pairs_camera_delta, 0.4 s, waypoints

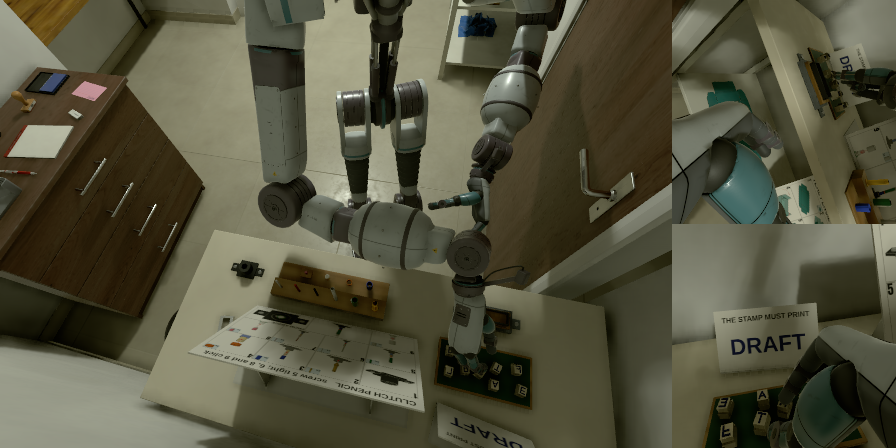R 331 294 756, 53 67 51, -61 72 -31, 11, tips 21 35 153, 23 80 155, 9 54 93. L 308 10 950, -86 50 0, -50 -86 -4, 119, tips 21 14 152, 30 -130 154, 6 -130 154. Base. Camera 890, -10 -45 -89

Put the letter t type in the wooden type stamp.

R: position x=+26 y=+18 z=+2 rotation rx=+0.4 ry=+0.3 rz=-0.2 grip=-1 thumb thumb_x=+0 thumb_y=+1 thumb_z=+0 index index_x=+0 index_y=+0 index_z=+0 middle middle_x=+0 middle_y=+0 middle_z=+0 | L: position x=+0 y=+0 z=+0 thumb thumb_x=+0 thumb_y=+0 thumb_z=+0 index index_x=+0 index_y=+0 index_z=+0 middle middle_x=+0 middle_y=+0 middle_z=+0 | base forward=+0 left=+0 turn_left=+0.0
